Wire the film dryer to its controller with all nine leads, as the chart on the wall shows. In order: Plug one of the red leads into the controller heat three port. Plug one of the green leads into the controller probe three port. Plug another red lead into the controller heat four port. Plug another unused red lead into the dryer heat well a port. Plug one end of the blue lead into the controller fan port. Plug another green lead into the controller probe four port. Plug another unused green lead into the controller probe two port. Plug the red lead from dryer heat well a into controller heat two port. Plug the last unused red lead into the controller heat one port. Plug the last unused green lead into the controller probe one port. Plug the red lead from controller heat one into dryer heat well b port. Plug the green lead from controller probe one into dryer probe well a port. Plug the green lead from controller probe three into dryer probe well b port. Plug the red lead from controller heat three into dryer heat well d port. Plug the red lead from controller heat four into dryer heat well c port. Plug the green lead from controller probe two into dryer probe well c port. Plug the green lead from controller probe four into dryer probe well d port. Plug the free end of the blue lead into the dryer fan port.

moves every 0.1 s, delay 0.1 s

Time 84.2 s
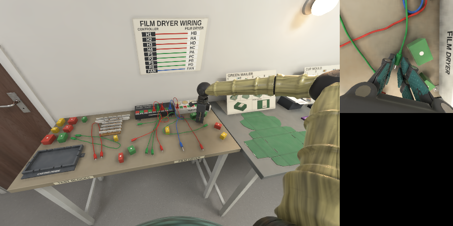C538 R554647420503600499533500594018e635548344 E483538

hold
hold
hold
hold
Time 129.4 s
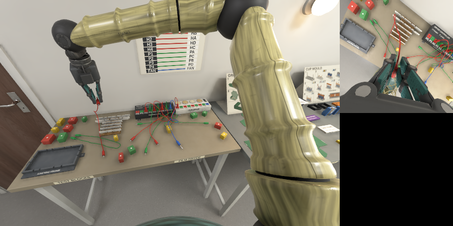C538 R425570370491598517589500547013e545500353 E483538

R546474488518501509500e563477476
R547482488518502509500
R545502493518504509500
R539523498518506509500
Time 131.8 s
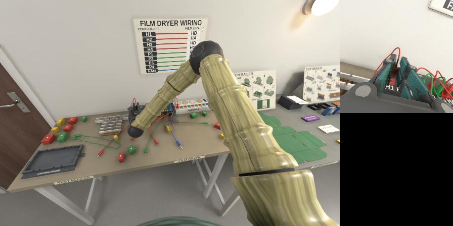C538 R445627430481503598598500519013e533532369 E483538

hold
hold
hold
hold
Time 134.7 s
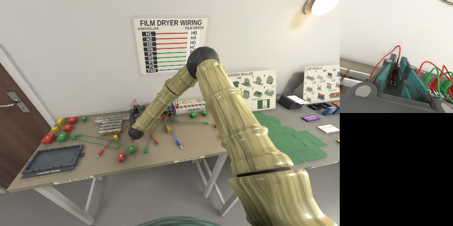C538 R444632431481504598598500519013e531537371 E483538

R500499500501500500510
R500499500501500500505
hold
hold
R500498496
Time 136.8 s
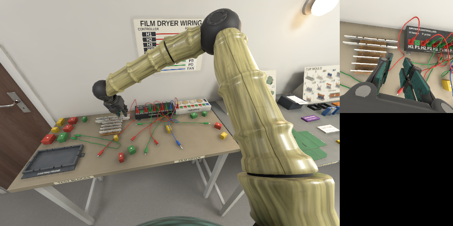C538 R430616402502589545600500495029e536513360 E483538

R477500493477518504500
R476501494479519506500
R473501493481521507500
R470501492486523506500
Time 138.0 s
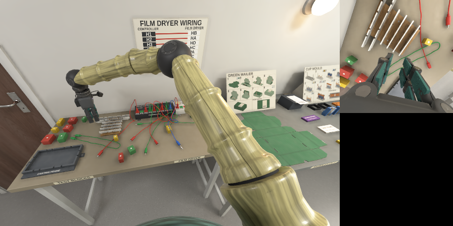C538 R390619392498600499541500409029e503531359 E483538

R466520494500529501500
R470526494501523500500
R474529494501514500500
R481528496501508501500
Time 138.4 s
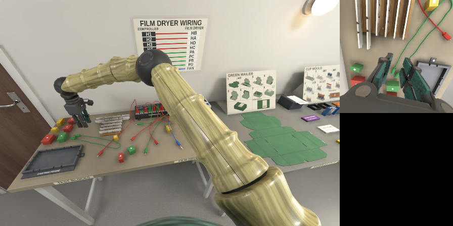C538 R376628390497600500502500400029e487536354 E483538

R487522498
R493514499
R496508499
R498504499
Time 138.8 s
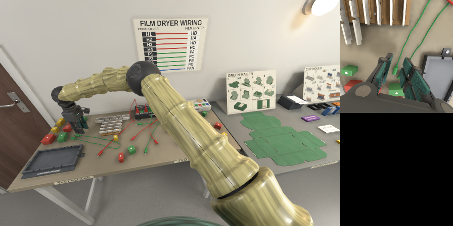C538 R369638388497600501494500400029e480544352 E483538

R499502499
hold
R500500500
hold
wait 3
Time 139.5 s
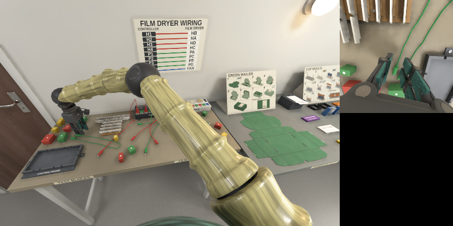C538 R369639388496600501495501400029e479545352 E483538

hold
R501504498499500500482
R503508496499501500500
R505512496
R505513496500502500500
R504513497
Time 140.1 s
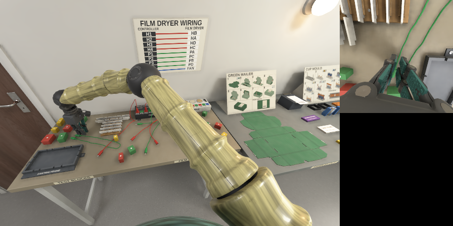C538 R370643387496600500493500400011e481546353 E483538

R503511499
R502507499
R502504499
hold
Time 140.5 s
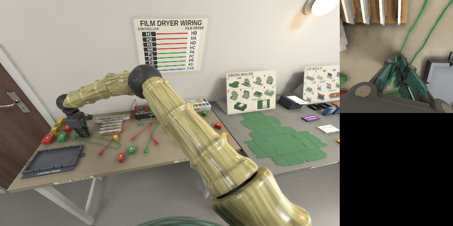C538 R371647386496600500492500400011e481547353 E483538

hold
R500500500500500500489
hold
R500500500
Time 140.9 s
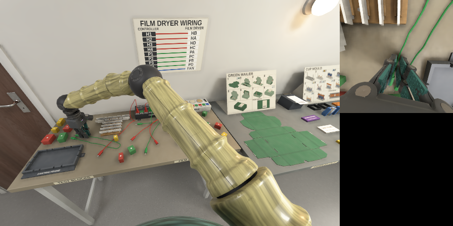C538 R371647386496600500492500400005e481547353 E483538

hold
hold
R500499502
R501499505
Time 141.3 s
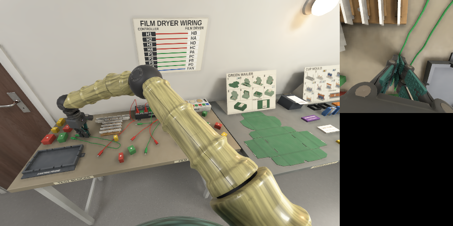C538 R371647386496600500492500400003e481547353 E483538

R501500505
R500501504500500500517
hold
R500500501
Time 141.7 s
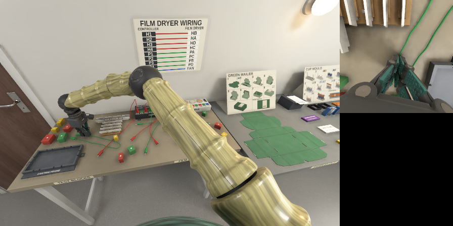C538 R371647388496600500492500400007e481548354 E483538

hold
hold
R496500500
R492500500
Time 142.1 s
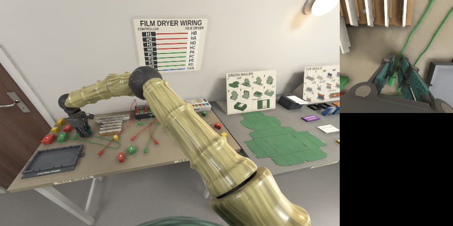C538 R372647389496600500492500400020e481548354 E483538

R489500500
R487499500
R488499501
R491500501
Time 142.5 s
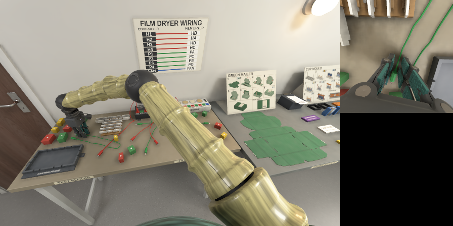C538 R367647389497600500492500400020e477551352 E483538

R494500500500500500500
hold
hold
R501500500500500500480
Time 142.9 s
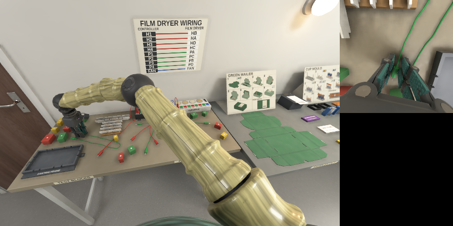C538 R364647389497600500492500400020e474553350 E483538

hold
hold
hold
hold
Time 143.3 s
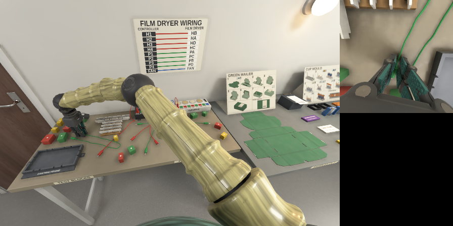C538 R365647389497600500492500400013e474553350 E483538

hold
R500490500
R501479499
R504468497
R507460494
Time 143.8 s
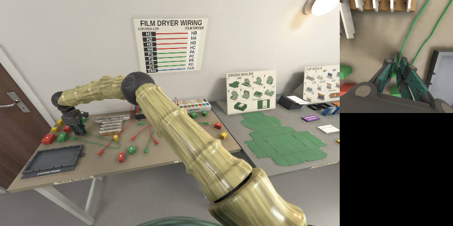C538 R365642389497600500492500400012e476548350 E483538

R513455489500499500500
R519453484
R524452482499497499500
R526453481499494499500
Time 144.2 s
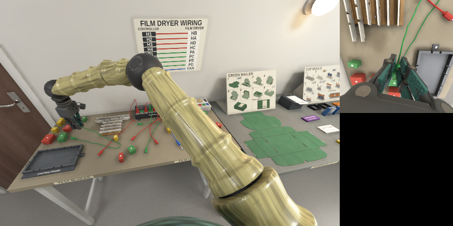C538 R370625385496600501493501400012e483535350 E483538

R527456480499491499500
R529457480499490499500
R533459482499487500500
R538461485499485500500
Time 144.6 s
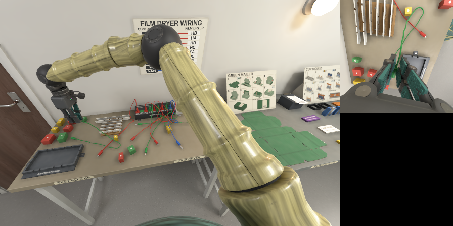C538 R383603375496600500507501400012e502515351 E483538

R542465488499485499500
R544468490499485499500
R546471492499484499500
R548472494499484499500
